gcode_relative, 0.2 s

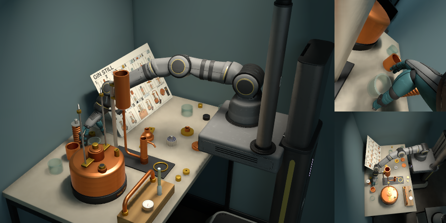R 627 222 797, 0 0 -100, 44 90 0, 81, tips 12 -9 104, 18 88 105, 4 88 105. Base. Camera -330 1393 1841, 39 -75 -53, -89 -46 0

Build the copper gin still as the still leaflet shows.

G91 G1 X-0.9 Y0.1 Z-21.7 A0.0 B0.0 C0.0 S68.4
M100 (thumb) -0.1 11.3 0.8
M100 (index) -1.0 -11.0 1.0
M100 (middle) 0.0 -9.2 0.0
